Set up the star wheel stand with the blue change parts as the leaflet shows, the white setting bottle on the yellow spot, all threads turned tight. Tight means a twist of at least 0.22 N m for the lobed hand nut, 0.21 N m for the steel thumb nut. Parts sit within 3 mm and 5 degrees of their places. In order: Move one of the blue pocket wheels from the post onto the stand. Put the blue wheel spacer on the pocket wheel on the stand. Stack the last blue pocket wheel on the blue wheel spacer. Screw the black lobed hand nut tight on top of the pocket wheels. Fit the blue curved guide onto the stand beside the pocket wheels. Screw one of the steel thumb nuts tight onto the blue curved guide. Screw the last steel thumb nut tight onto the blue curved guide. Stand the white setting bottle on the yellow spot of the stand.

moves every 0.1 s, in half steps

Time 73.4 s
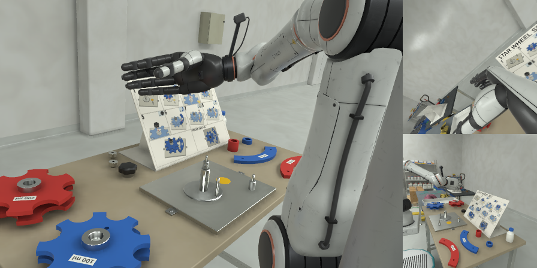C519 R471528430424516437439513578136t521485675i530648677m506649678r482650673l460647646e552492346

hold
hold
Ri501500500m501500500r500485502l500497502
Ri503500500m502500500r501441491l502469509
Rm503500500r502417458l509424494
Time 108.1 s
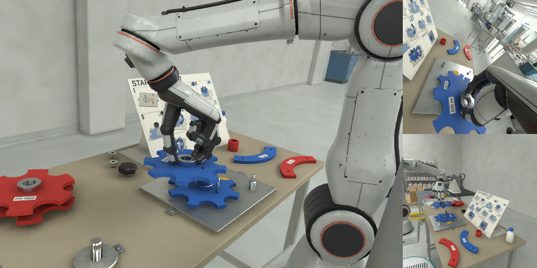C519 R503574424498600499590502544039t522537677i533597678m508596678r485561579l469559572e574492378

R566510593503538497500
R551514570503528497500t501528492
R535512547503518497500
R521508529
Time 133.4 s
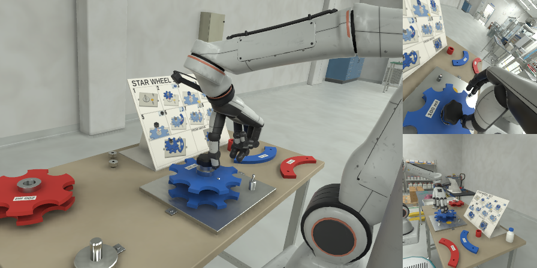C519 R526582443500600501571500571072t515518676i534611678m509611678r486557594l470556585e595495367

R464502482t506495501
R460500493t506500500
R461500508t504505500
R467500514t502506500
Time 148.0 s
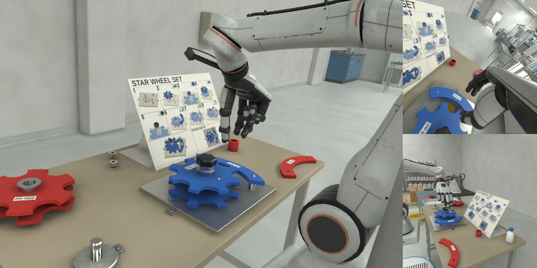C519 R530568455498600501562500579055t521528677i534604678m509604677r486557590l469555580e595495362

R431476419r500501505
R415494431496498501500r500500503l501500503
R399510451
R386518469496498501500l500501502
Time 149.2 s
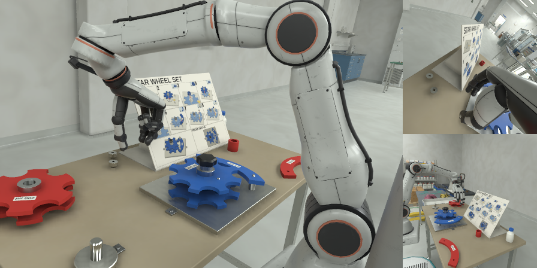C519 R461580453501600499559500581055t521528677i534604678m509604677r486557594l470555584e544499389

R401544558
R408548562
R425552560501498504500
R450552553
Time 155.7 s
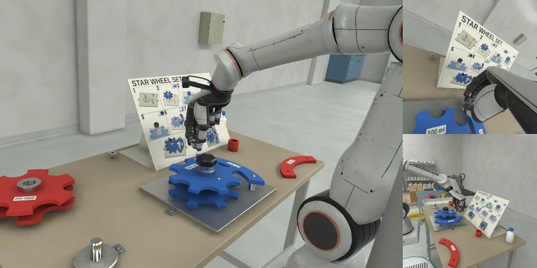C519 R508585473499600499464501593016t521547676i534586678m508582677r486561579l469560572e585493366

R554518523504490499500
R532512511502494499500
R518508503
R508504500
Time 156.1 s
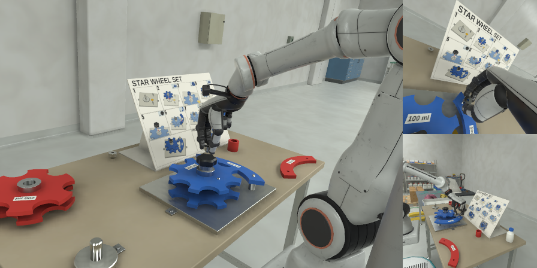C519 R516588476499600500458500591016t521547676i534586678m508582677r486561579l469560572e584493363

hold
hold
hold
hold
hold
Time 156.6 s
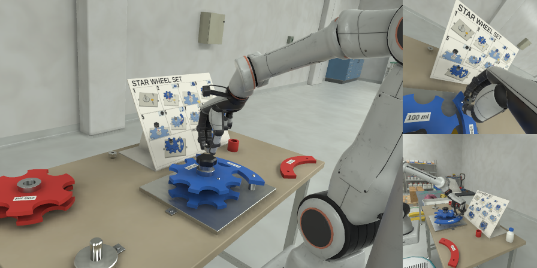C519 R517588476500600500458500591016t521547676i534586678m508582677r486561579l469560572e584494363

hold
R500500500i497485495m500489495
hold
hold
hold
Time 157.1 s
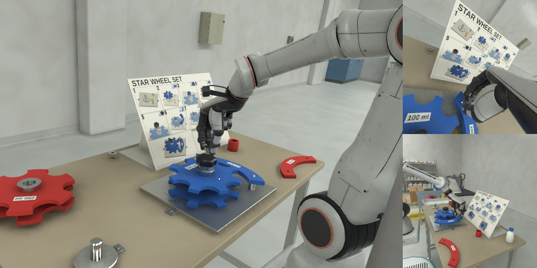C519 R517588476500600500458500591016t521547676i534586678m509582677r486561579l469560572e584494363

R496512501
R493524502
R496520501500498500500
hold
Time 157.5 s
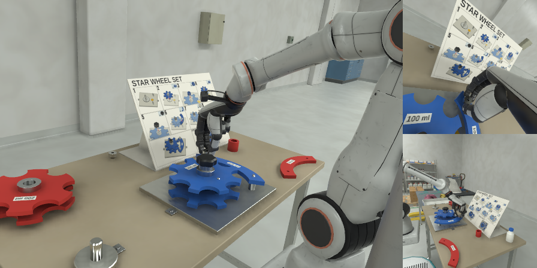C519 R516592477500600500458500591016t520547676i534587678m509583678r486561579l469560572e583493365

hold
hold
R499498496500516500500t504526491m499487494
R499498496500532500500
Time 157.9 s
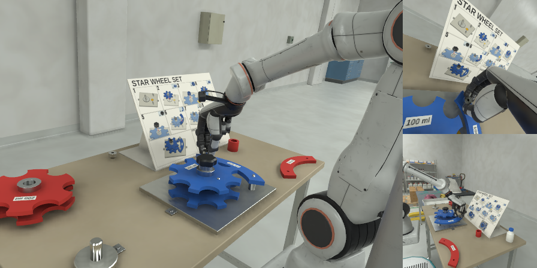C519 R516592477500600500465500594016t520548676i534587678m509583678r486561579l469560572e584493365

R497498495500540500500
R497498495498546499500
R497498497498552499500
R497498497500556500500
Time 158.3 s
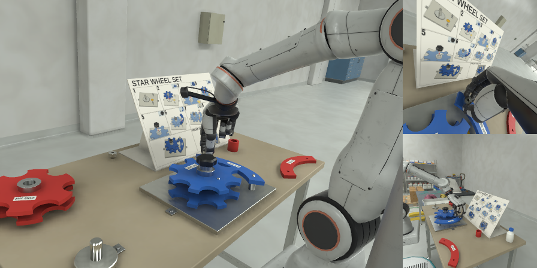C519 R516592477499600500501500600016t520548676i534587678m509583678r486561579l469560572e584493369

R497498497500564500500
R497500497498572499500
R496500499499574498500t506526491i497484494
R496500499499560498500
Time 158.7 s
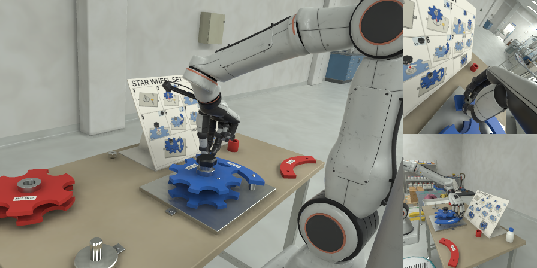C519 R516592477500600501551499586016t521547676i534586678m509583678r486561579l469560572e576492378

R496500499498530499500
hold
hold
R506498510t504521494i498487496m499490496
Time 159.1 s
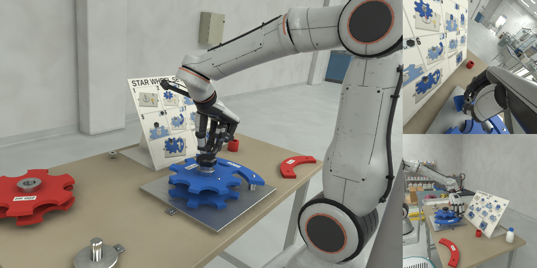C519 R516592477500600501557500582016t521547676i534586677m509582678r486561579l469560572e572492381

R513498522t502508498i499495499m500496499
R507498533500496500500t500501499i500502500m500502500
R499500541501490498500t501504499i501505501m500505501
R500502544501488498500t503507499i501506501m500505501
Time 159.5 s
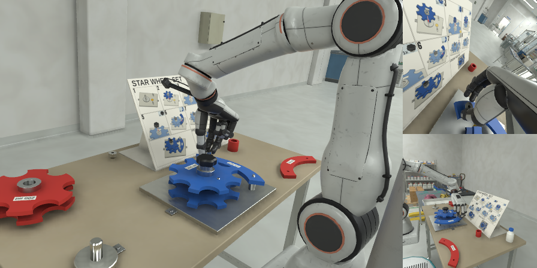C519 R515592482500600499553501585033t519531679i534587677m509583678r486561579l469560572e571492383

R508502539502488501500t503511498i500504500m500504500
R518500532502488501500t499512497i500506500m500507500r500499501l500499501
R526498520502488499500t495505497i500511500m500513500r500500505l501498505
R529498508502488499500t494496498i500511500m500513500r500498505l500498504
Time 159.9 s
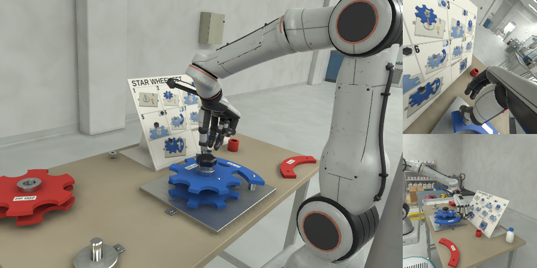C519 R518592489500600500546500589034t527540676i534597678m509595678r486560583l469558575e571492384

R530498498502488501500t492493499i500506501r500498509l501498507
R525498484502488501500t491490500
R520500474500486500500t491488501r500501505l501500504
R507502469500486500500t492485502r500500503l500500502
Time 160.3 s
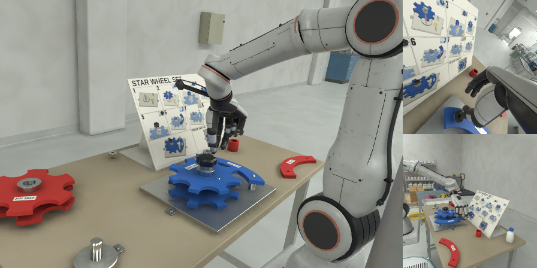C519 R523592486500600500538500593038t518541674i534601679m509600677r486559591l469557581e575492379

R496502470500486500500t496483503l500500502
R482502474500488500500t500485502r500499502l500500502
R476500481500488500500t503492501r500499502l501500502
R473498493500488500500t504501501
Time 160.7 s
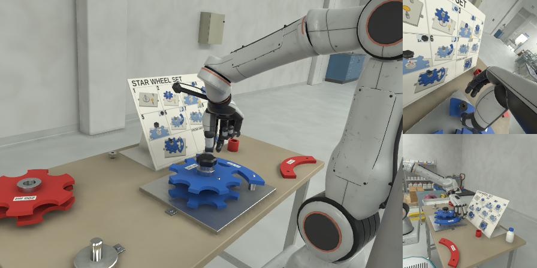C519 R519592481500600500528500596055t517524676i534601679m509600677r486557594l470556584e578492375

R470498502500488500500t505507500l501499501
R473500513500488500500t503508500
R480500521500488500500t502506500
R490498528499488502500t502507500
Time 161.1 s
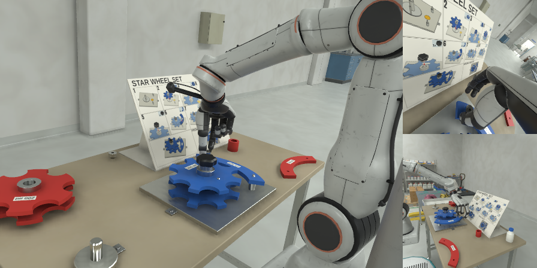C519 R513592484501600500519500598056t518523678i534601679m509600677r486557594l470555584e576492378

R498498531501488502500t504510499
R509498529502490501500t505516498
R519498528504490501500t506523498
R525496521504490501500t504529497
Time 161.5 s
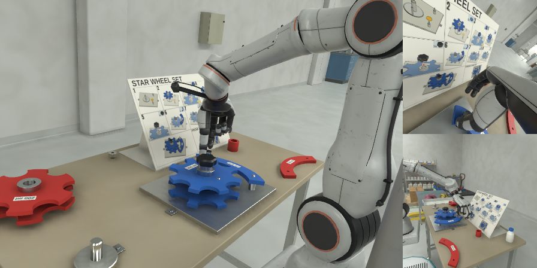C519 R514592487500600499511501599069t525510678i534601679m509600677r486557594l470555584e575492379

R530496512504488501500t501536496
R528498504504488501500t496541495
R528498495504488499500t494544494
R522498489502486499500t492546492
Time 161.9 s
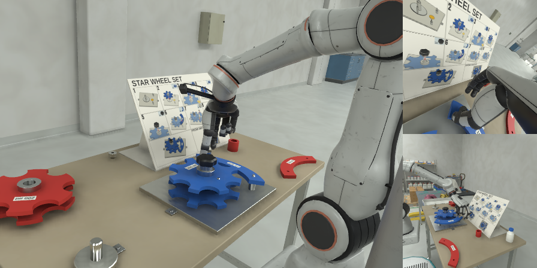C519 R517592485499600500503500600060t540519678i534601679m509600677r486557594l470555584e578492375

R512500485502484499500t486545491
R501498488502484499500t483542491
R492496492501486498500t481538490
R484496500500486500500t481534490
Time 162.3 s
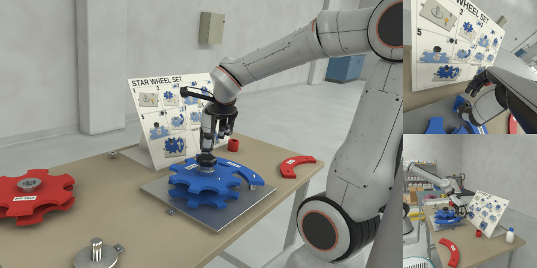C519 R515593480500600499494501600042t531537676i534601679m509600677r486557594l470555584e581492372

R479496509502486501500t481530490
R480494521502486501500t482528490
R483494531500486500500t484526491
R494494536500486500500t484521492
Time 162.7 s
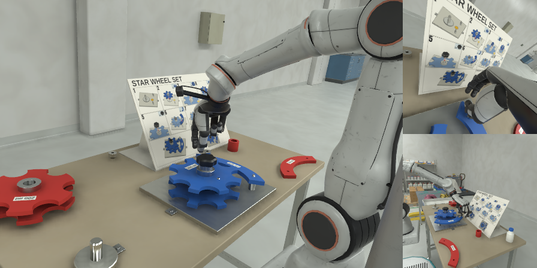C519 R510592484500600500484500599018t514561668i534601679m509600677r486557594l470555584e578492375

R504498530500486500500t487502498
R508498523501488502500t506477508
R516498519501488502500t511472509
R522500510502488501500t510478506
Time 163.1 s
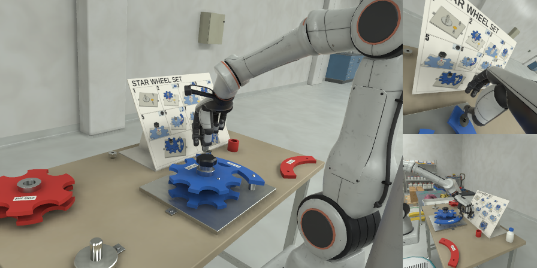C519 R512592489500600500474500597035t519544674i534601679m509600677r486557594l470555584e577492377

R527500501500490500500t506486503
R527502487500490500500t501486502
R523502477502488501500t499483503
R513502468500488500500t500481503
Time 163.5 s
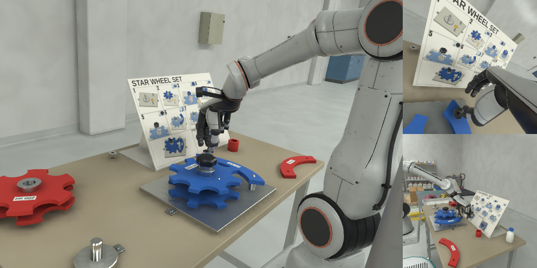C519 R516592488500600501466499594039t519540675i534601679m509600677r486557594l470555584e578492374

R502504463498490499500t502480503
R487504465500490500500t505485502
R480500474500490500500t506493501
R487500486t503501500
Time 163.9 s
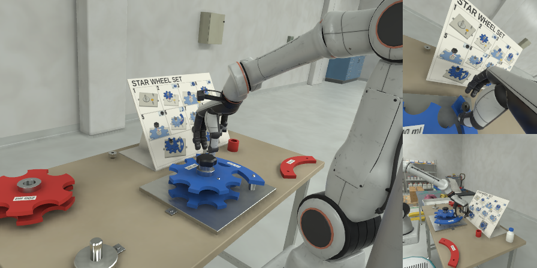C519 R513592481500600501458499591058t523521678i534601679m509600677r486557594l470555584e581492370

R497500495498498499500t500508499
Rt499510499
Rt498508499
R498498499t498508499
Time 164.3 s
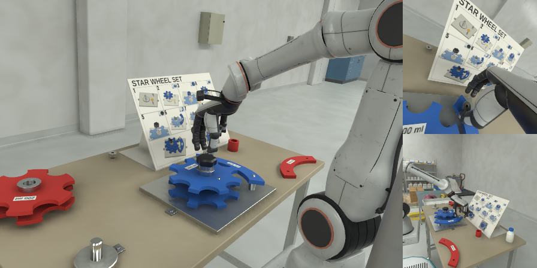C519 R513592481500600500458500591052t522527677i534601679m509600677r486557594l470555584e581492370

R487498501t499508499
R477498502t499509499
R473498509t501510499
R476498520t501511498
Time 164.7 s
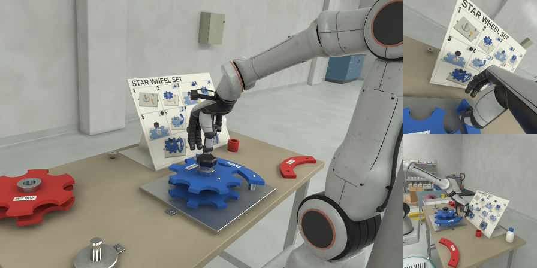C519 R509593481500600499458501591053t522526677i534601679m509600677r486557594l470555584e580492372

R486498527t500513498
R497500532t498514498
R510498530t495511498
R520500524t493506499
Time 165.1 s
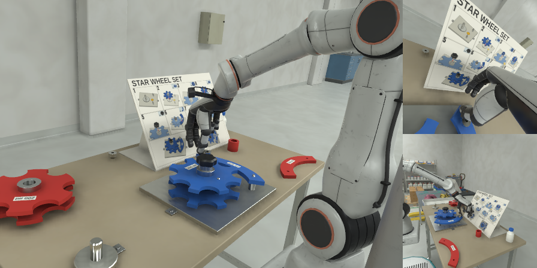C519 R508592487500600499459501591038t525541675i534601679m509600677r486557594l470555584e577492377

R529500514t492500500
R532502505t493495501
R531502492t495492501
R526502480t497489501
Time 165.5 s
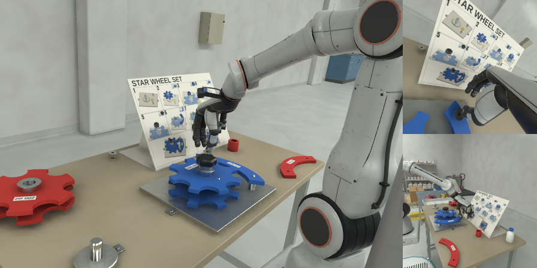C519 R514592488500600500458500591036t518543674i534601679m509600677r486557594l470555584e577492376

R516500473t499487502
R505502468500500500500t502487502
R493500471t504489502
R482500474t507493501
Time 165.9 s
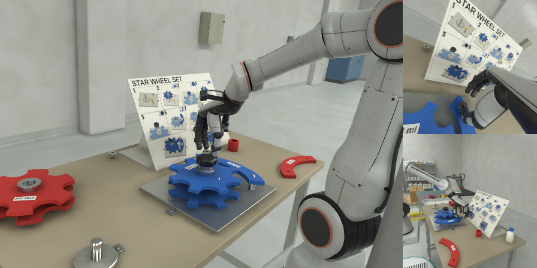C519 R515592482500600500458500591051t515528676i534601679m509600677r486557594l470555584e580492371

R474500482t508497501
R468500489t508501501
R470500504t504504500
R476500518t502505500
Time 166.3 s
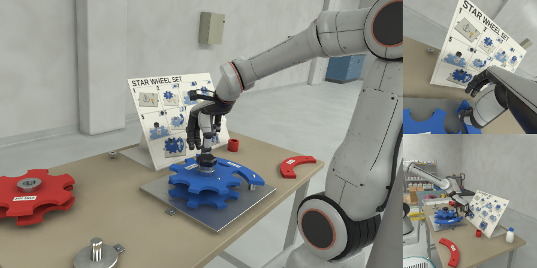C519 R508593481500600500458500591054t524525677i534601679m509600677r486557594l470555584e580492372

R486500529t499505499
R495498534t498510499
R509498536t497517498
R520496534t496524498
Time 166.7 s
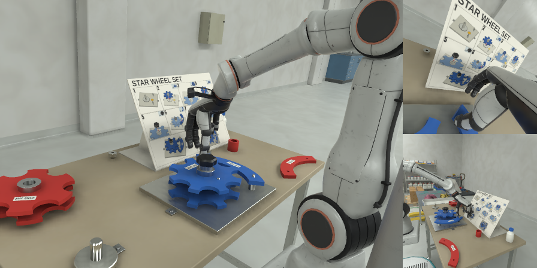C519 R508593486500600498459502591068t530511678i534601679m509600677r486557594l470555584e576492377

R530496527t492531497
R536496518t491536496
R540498507t482540494
R536498497t480541493
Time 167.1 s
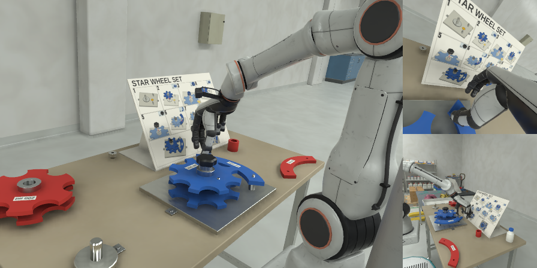C519 R513593485499600498461502592060t542519677i534601679m509600677r486557594l470555584e577492375

R528496489t472541492
R516494486t474539492
R498496485t477540490
R485496488t479536490
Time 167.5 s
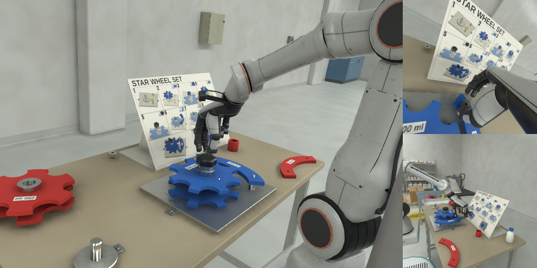C519 R514593480499600498460501592046t527533677i534601679m509600677r486557594l470555584e581492370

R476496497t479533490
R471494509t484530490
R469494523t488530490
R471494536t494531490
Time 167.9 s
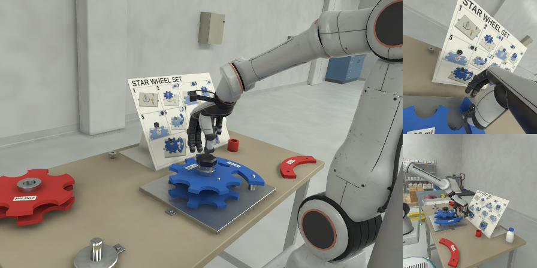C519 R509594479500600498460502592051t511528676i534601679m509600677r486557594l470555584e580492372

R481494547t498534491
R492494550t500537491
R512496545t495525492
R524500527t506485505
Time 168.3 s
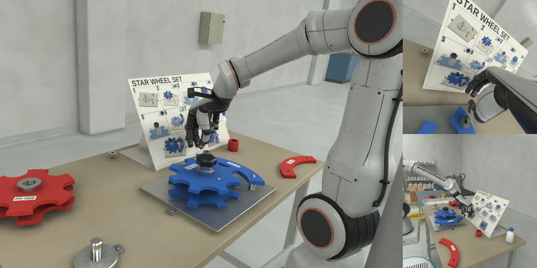C519 R508593488500600499459501591016t512563668i534600679m509600677r486557594l470555584e576492378

R531498515t509472508
R534498503t507474507
R534498491t504486503
R529500479t501490502
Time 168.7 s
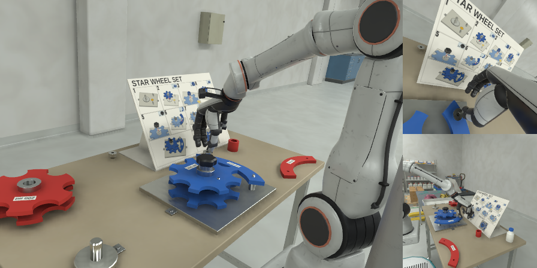C519 R515592489500600500458500591040t520539675i534600679m509600677r486557594l470555584e577492376

R517502467t502490502
R504502462t502490502
R491500464t504492501
R481498472
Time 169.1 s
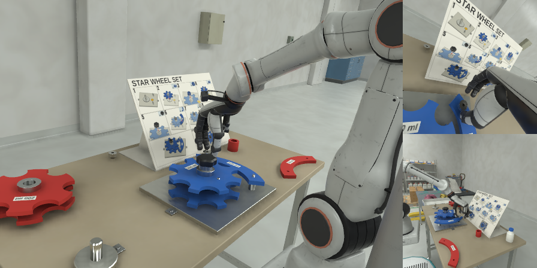C519 R515593482500600500458499591051t521528677i534600679m509600677r486557594l470555584e581492370

R484500483t504500500
Rt501502500
Rt500504500
Rt499504500
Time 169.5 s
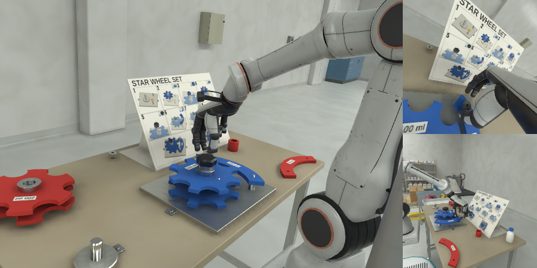C519 R514593480500600500458500591050t523529677i534600679m509600677r486557594l470555584e581492369

R502500499t498502499i500495499m500498500
R508502488i500490499m500493500
R512502478i500487500m500489501
R509502482i500489500m500489500
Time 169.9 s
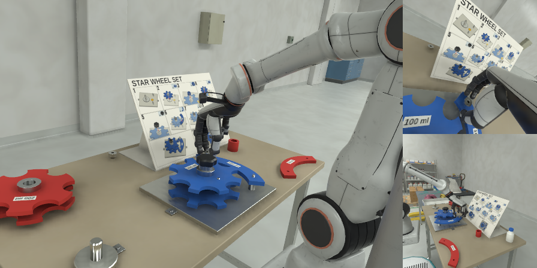C519 R515593477500600500458500591038t521531676i534589678m509591678r486557594l470555584e583493367

Ri500503500m500488500
Rt501508499i499498499m500498499r500500499
Rt501518497i499493498m500497497r500500496l500501497
Rt502526494i498486496m500493495l501500496
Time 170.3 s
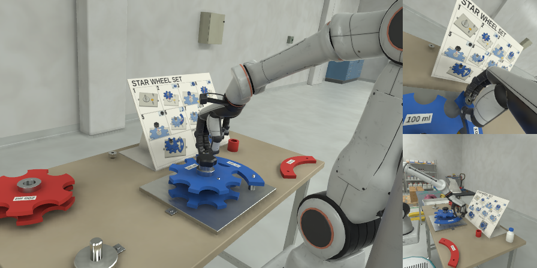C519 R515593477500600500458500591021t522543674i533585677m509585676r486557591l470556582e583493366

R500500500500502500500t502522494i498488496m500492496r500500496l501501496
R501498498500516500500t502520494i498486496m499490496r500500496l501501496
R501498498500530500500r500500496
R501500498500538500500i498486496m499489496r500501496l500501497
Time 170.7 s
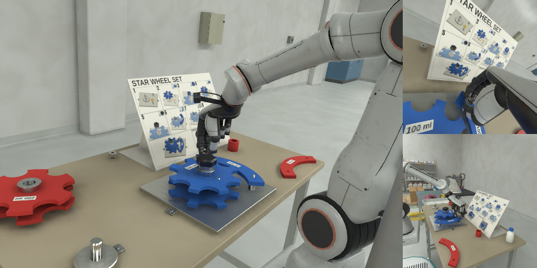C519 R515593477500600500472500596018t521545674i534584677m508584676r486557586l470557578e583493367

R501500498498544499500t503520494r500501496l500501497
R501500498498550499500m500489496r499501496l500501497
R501500498500556500500
R502502499500566500500t504521494r499501497l500501497
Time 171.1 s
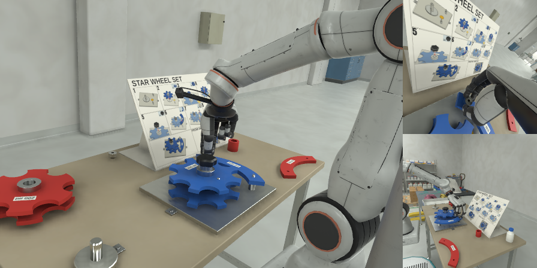C519 R516593477499600501512500599017t521545675i534583678m508584676r486558582l470558574e582492371

R502502499499578498500
R502502499499586498500r500502498
R503502497499586498500
R503502497499560498500
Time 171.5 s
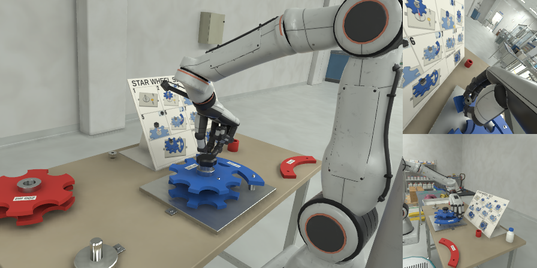C519 R516593477499600501567499575016t516544675i534584678m508581676r486560580l469559572e571492382

R501502498498526499500t509522493i497486495m500492497r500502499
R500502500498506499500t512522493i497485495m500494497
hold
Rt514522493
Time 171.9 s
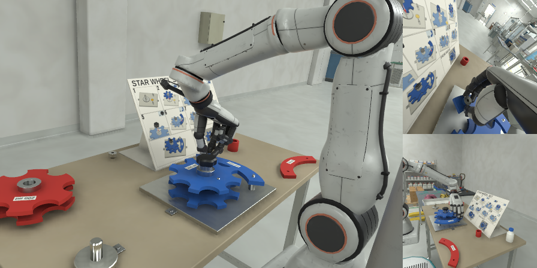C519 R516593477500600500571500571015t515545674i535584678m509580675r486561579l469559572e568493385

hold
Rt515522493i496484494
R500502500500510500500
R500502500500522500500
R500502500500534500500t517522493
